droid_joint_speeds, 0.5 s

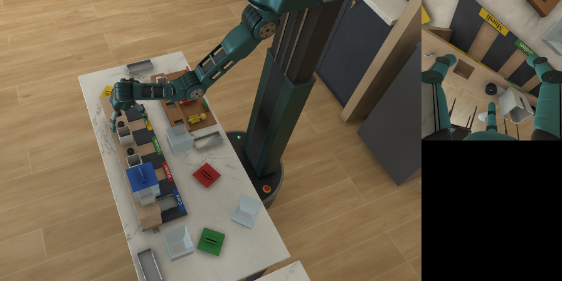R joints 0 39 72 -41 -102 -108, 586 -74 166, 0 0 -100, -10 100 0, 142, tips 0 -79 153, 68 39 152, -69 40 153. Torso joints 684. Base. Camera 667 850 1347, -26 -49 -83, -92 38 6

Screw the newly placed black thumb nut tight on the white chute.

[-0.05, 0.13, -0.33, 0.05, 0.24, 0.01, 0.14, 0.000, 0.012, 0.000, -0.015, -0.008, 0.000, 0.012, -0.007, 0.000, 0.000, 0.000, 0.000, 0.000]
